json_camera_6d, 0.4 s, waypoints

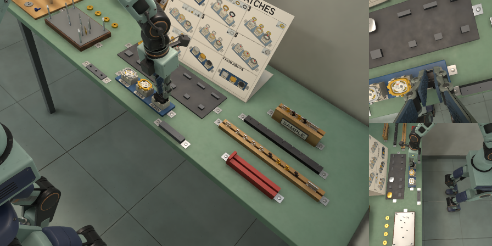R -64 -100 1005, 3 49 87, 73 58 -35, 14. Base. Camera 1616, 11 -62 -78
{"arm": {"position": [-0.064, -0.100, 1.005], "rotation": [0.678, -0.652, 0.338, 0.734, 0.580, -0.354], "gripper": 0.014}, "base": [0.000, 0.000, 0.000]}

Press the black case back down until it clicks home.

{"arm": {"position": [-0.065, -0.092, 1.016], "rotation": [0.676, -0.655, 0.337, 0.736, 0.578, -0.354], "gripper": 0.014}, "base": [-0.001, 0.000, 0.000]}
